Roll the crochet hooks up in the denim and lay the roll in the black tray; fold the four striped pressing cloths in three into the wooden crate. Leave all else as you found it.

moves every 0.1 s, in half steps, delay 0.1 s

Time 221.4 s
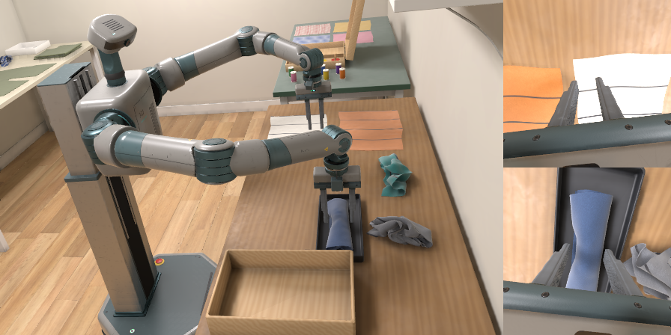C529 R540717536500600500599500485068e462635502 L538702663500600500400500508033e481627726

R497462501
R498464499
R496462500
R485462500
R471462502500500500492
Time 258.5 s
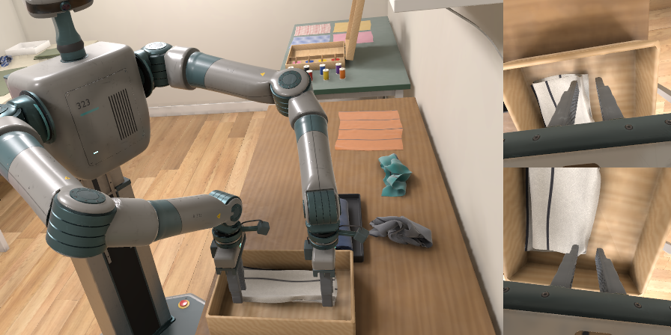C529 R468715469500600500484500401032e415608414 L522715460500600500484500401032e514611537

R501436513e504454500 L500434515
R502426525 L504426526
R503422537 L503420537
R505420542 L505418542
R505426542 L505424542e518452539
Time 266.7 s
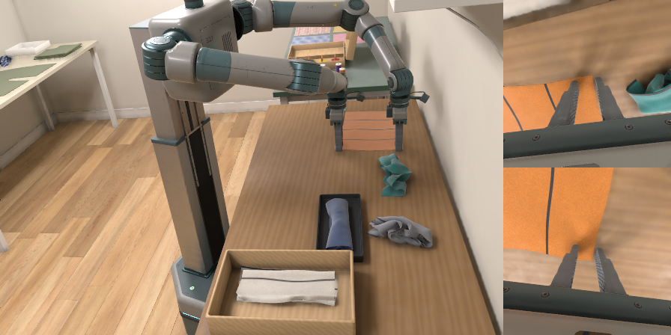C529 R559724658500600501477501403032e524622588 L613724645500600501477501403033e584611711

R496506498499500502496 L496508500497500501496
R498506499
L497508501
R496506498498500499500 L496508500500500500497
hold
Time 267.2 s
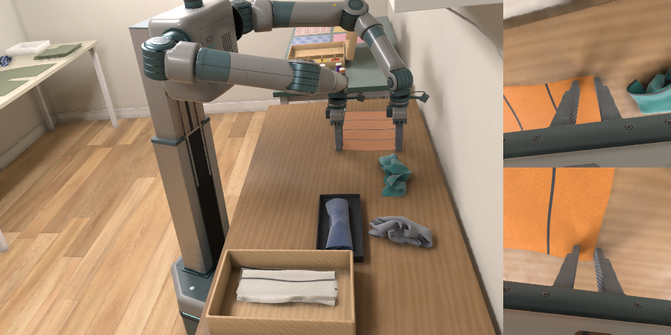C529 R559724658500600501477501403028e524623588 L613724646500600500477500403027e584611711

hold
R498506499497500501496 L496508500499502502497
R497506501 L497508501
R497506501497500501496 L497508503497500501496
R498506504500500500500 L498508505
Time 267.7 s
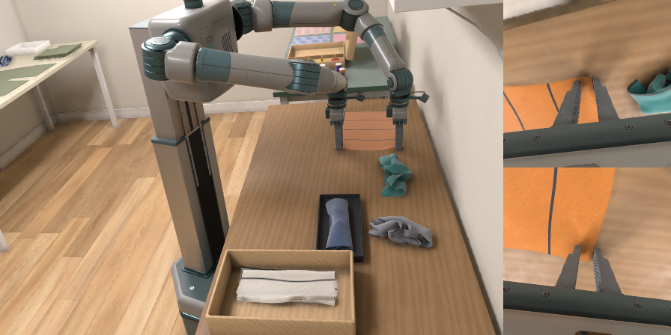C529 R559724659500600500477500403020e524623589 L613724646500600501477501403021e584611711

R498506504500500500496e498516505 L498508505499500502496
R499506506e497518507 L499508508
R499506506498500499496 L499508508500500500496
R499506506 L500508511
R499506506498500499497 L498508510500500500497
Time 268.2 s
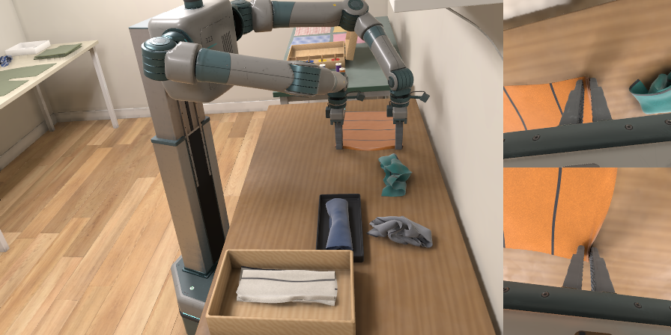C529 R560724660500600500477501403011e524624590 L613724647500600500477500403012e584611712

R499506506 L500508511
R498506505500500500497 L499508508499500502497
hold
R497508503 L497508507
hold
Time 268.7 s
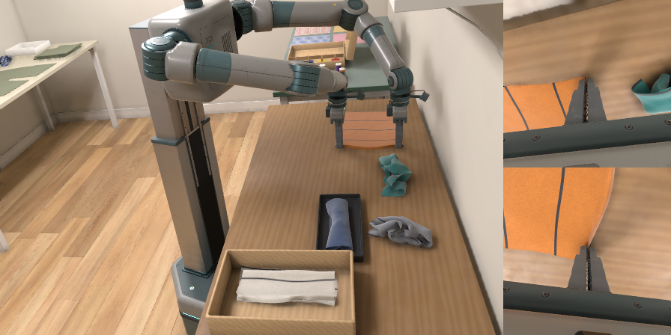C529 R560724661500600500477500403003e524624591 L613724648500600500477500403003e583611714

hold
R497506501500500500490
hold
hold
hold
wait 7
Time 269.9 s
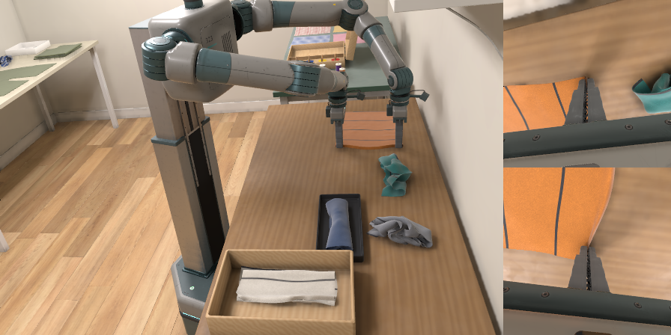C529 R560724661500600500477500403003e524624591 L613724648500600499477499403003e583611714

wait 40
R497498503 L496498505
R497486503 L498488505
R498468505 L498468505
R498448505 L498448505
R496438505 L496436505
R497434503 L495434506e501460512
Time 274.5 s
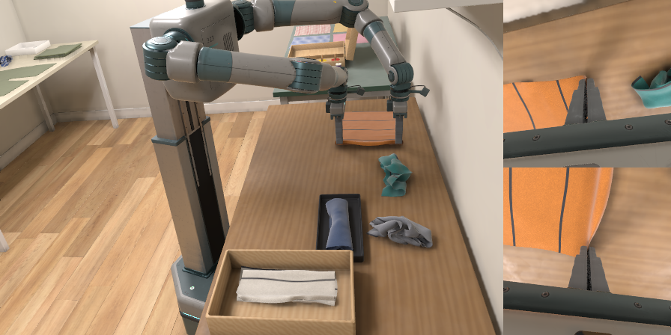C529 R560717662501600500477500403002e525620590 L613717650500600500478500403003e584607717

R492436503500498500500 L494436508e501460512
R489436504500496500500 L492434514500498500500e500460520
R478434505499494502500 L482432520500494500500
R473428507499490502500e504450491 L476426524500490500500
R464426506500488500500 L468426527502488501500
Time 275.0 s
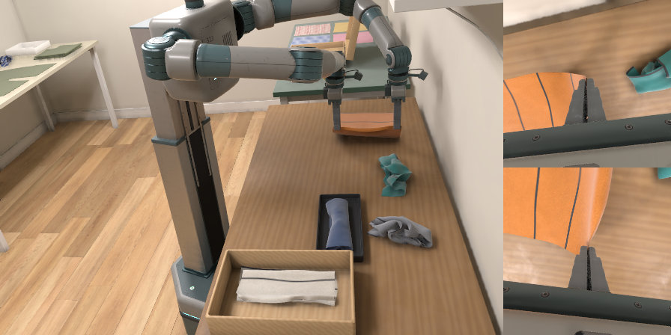C529 R558704663500600500480500402002e526613588 L612704652500600500479500402003e583599722

R462428507500488500500 L465428528502488501500
R462434507500488500500 L465432528502488501500
R464442506499488502500 L469442526500488500500
R472456505499490502500 L475456522500490500500
R479468504 L482468516
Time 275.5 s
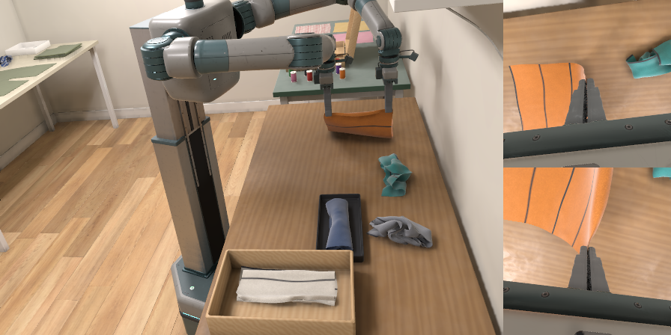C529 R550689664501600500490500401002e526601585 L605689659501600500489500401003e580590734

L488482508502496501500
R494492499500498500500
hold
hold
hold
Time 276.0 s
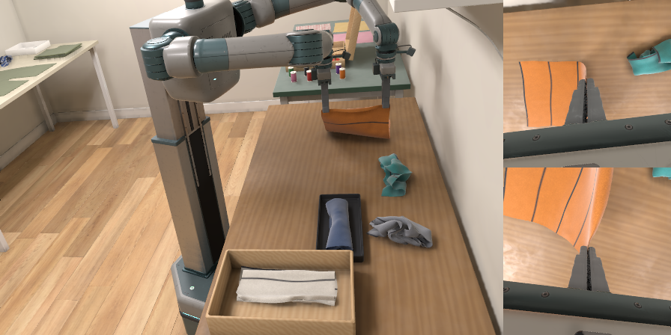C529 R549687665500600500491500400002e526600585 L603687660500600500491501400003e580589735

hold
B498499500
B489494500
B477487500
B465481500
B455476500
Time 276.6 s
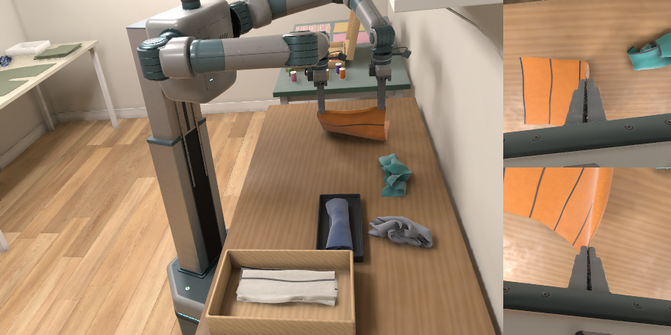C529 R540687665500600500491500400002e516599585 L594688660500600500491500400003e570588735

B448472500
B446470501
B448471501
B453474500
B461479500
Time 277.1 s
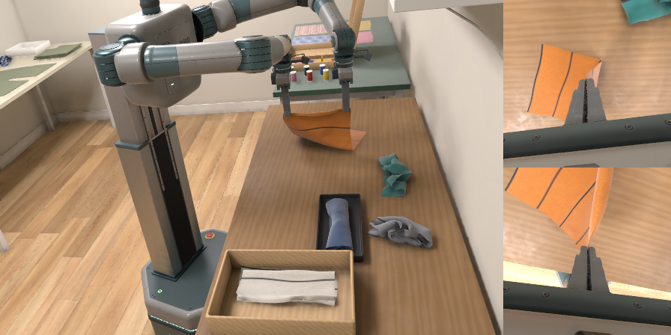C529 R507687665501600500491500400002e485600585 L562687660501600501491501400003e539589735

B471484500
B483491500
hold
hold
L502500501499500502500
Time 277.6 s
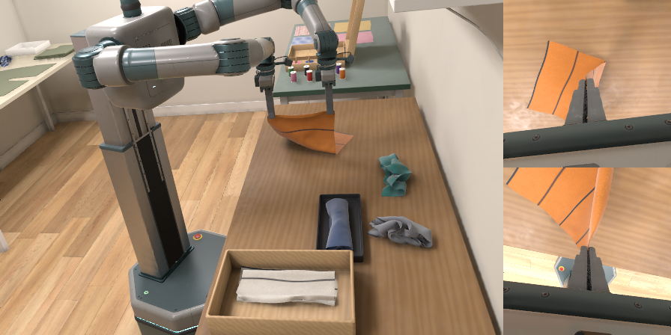C529 R499687665500600500491500400002e476600585 L553687660500600500491501400003e529589735

L496496500
hold
hold
hold
hold
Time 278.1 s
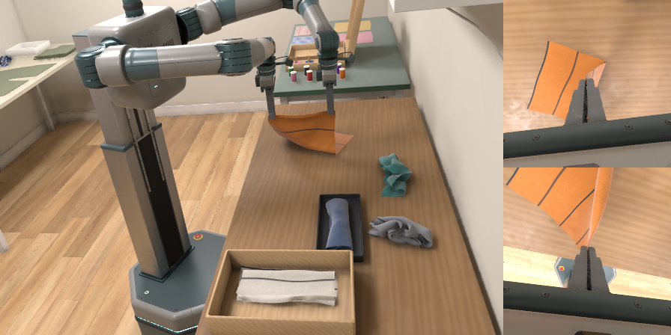C529 R498687665500600500491500400002e476600585 L553687660500600500491500400003e529589736

hold
hold
hold
hold
R495492496 L497492497
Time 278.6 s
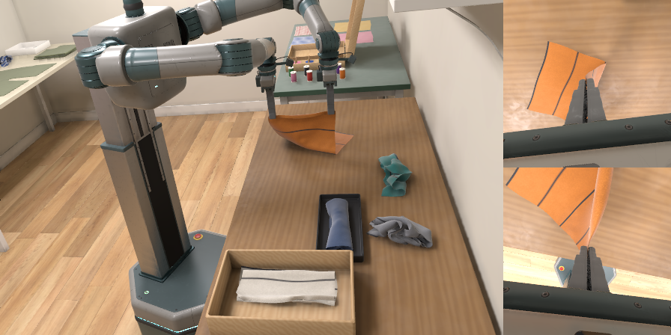C529 R499687665500600500491500400002e476600585 L553687660500600500491500400003e529589736

R496484489 L497484492
R495470482500498500500 L496470485500498500500
R494458473 L493456477
R491442465500496500500 L491442472500498500500
R489432460 L489430465500496500500
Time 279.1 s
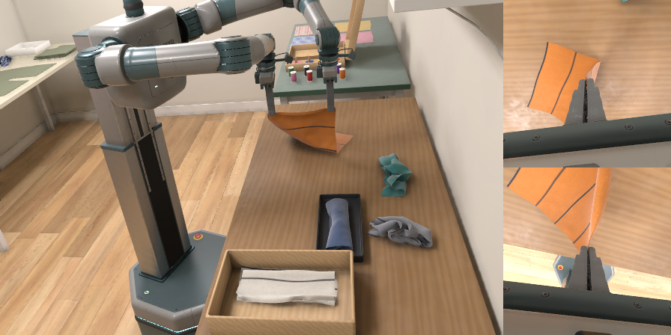C529 R498680661500600500492500400002e475596581 L553680657500600500492500400003e529586734

R489420451500496500500 L489420460e501460468
R488412449499496502500 L488412453500496500500
R488404442499496502500 L489404451501496498500
R487400440499496502500e474440445 L488398449500494500500
R486396437499494502500e470434445 L488396449500494500500
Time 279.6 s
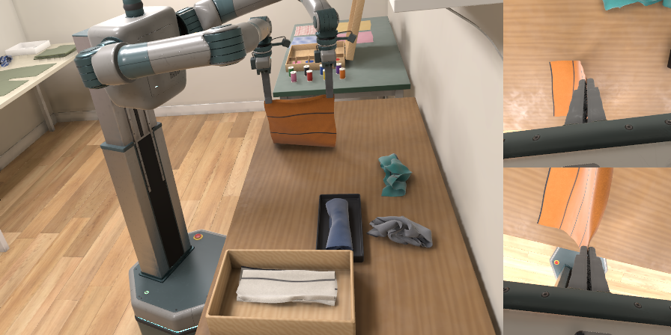C529 R496661649500600500495500400002e471584569 L551661647500600500495500400003e529576727

R486394437 L487394446500494500500
R486396437500494500500 L487394446
R486396437500494500500 L489394447500496500500e491448448
R487400440 L488400449500496500500
R488404444499496502500 L489404451500494500500
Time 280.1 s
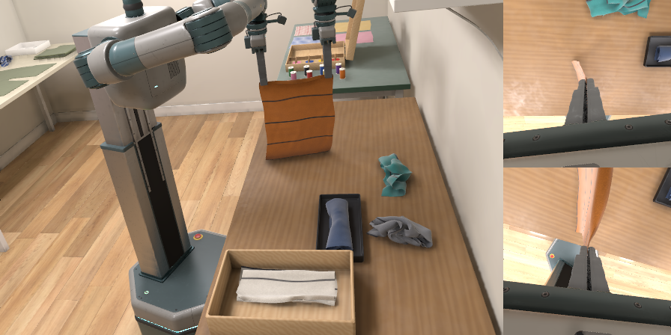C529 R495638635500600501500501400002e463570556 L549638635500600500499500400003e527564717

R488414449497496501500 L488412458
R490420454497496501500 L489420460500496500500
R491432461500496500500 L491432465
R491442465 L491442472501496498500
R492458474500498500500 L493458477e492480470
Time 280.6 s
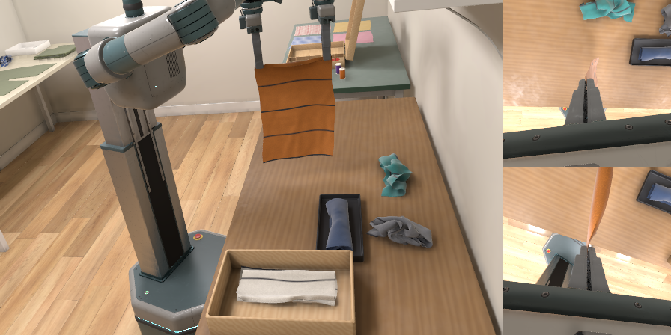C529 R493622626500600500502500400002e456562549 L548622627500600500502500400003e525557709

R495472482 L494470484e493484477
R495486491 Le496492485
hold
hold
hold
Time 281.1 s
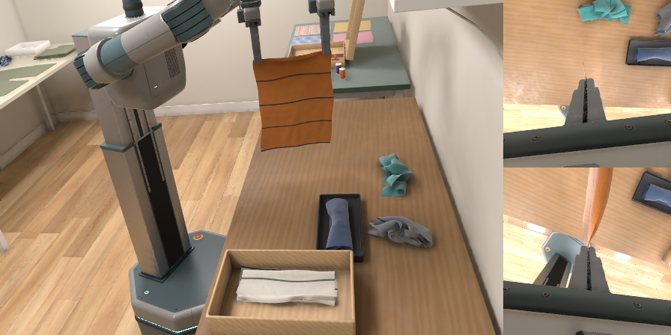C529 R493618623500600500503500400002e455560548 L547618625500600500503500400003e524554707

hold
hold
hold
hold
R496498498
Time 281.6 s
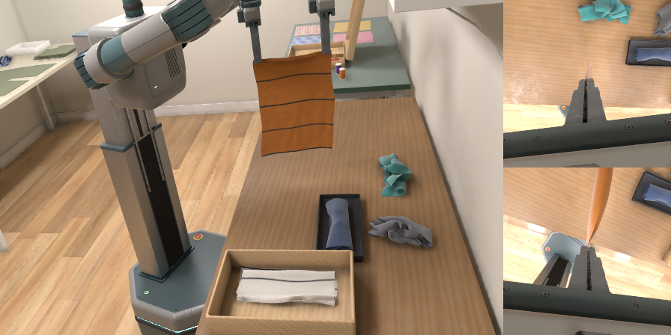C529 R493618623500600500503500400002e455560548 L547618625500600500503500400003e524554707

hold
hold
hold
hold
R496498500
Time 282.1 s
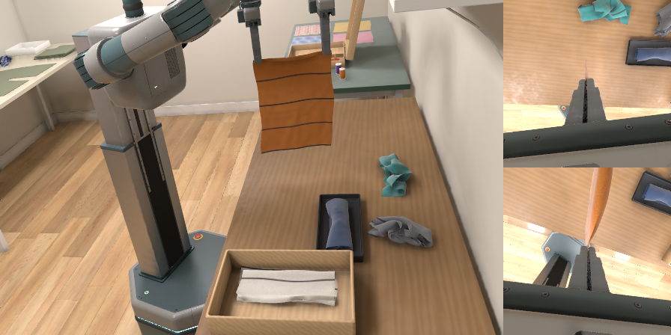C529 R493618623500600500503500400002e455560548 L547618625500600500503500400003e524554707

hold
hold
hold
hold
hold
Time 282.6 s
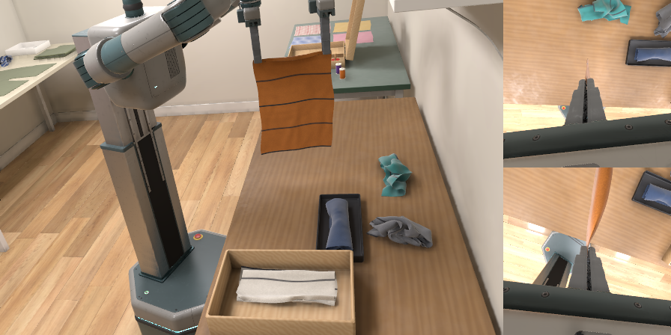C529 R493618623500600500503500400002e455560548 L547618625500600500503500400003e524554707

hold
hold
hold
hold
hold
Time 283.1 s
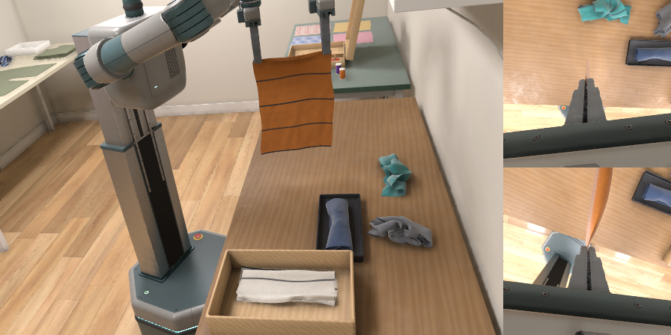C529 R493618623500600500503500400002e455560548 L547618625500600500503500400003e524554707

hold
hold
hold
hold
hold
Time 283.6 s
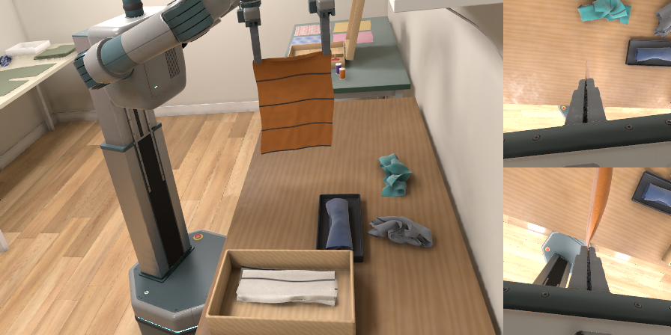C529 R493618623500600500503500400002e455560548 L547618625500600500503500400003e524554707

hold
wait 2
B501497499
B505490497
B509482495
B513473493
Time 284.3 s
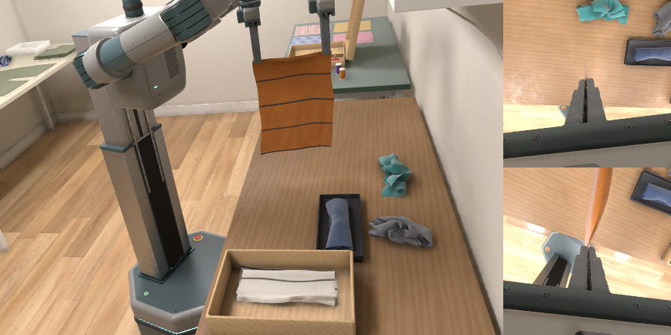C529 R492618619500600499502499400002e453560543 L547618620500600500502500400003e524554701

L496498489 B517465491
B520458489
B522453487
B525447485
B527443484
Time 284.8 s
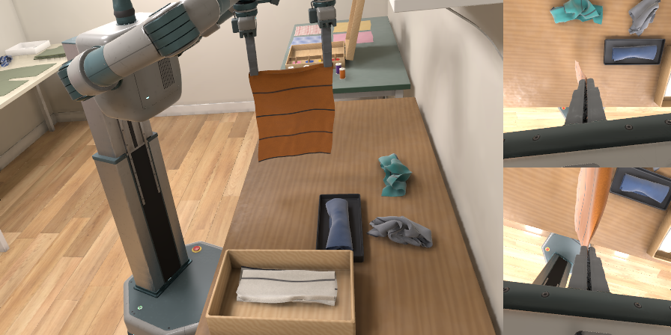C529 R489618588500600500497500400002e446561514 L543618587500600500498500400003e524554669

B529440483
B530438483
B530436482
B530436482
B529438483
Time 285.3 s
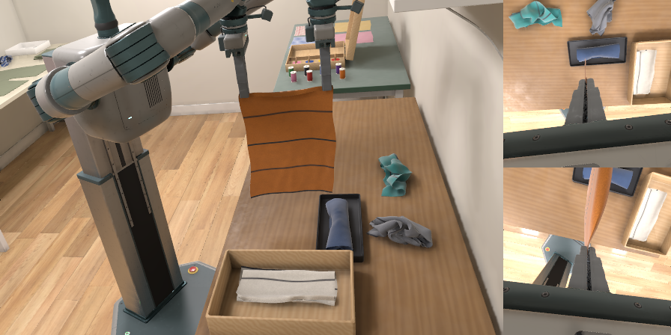C529 R481618544500600500491500400002e434560474 L536618539500600500491500400003e522554623

B528440484
R497498503 B526444484
B525448485
B522454487
B519461490
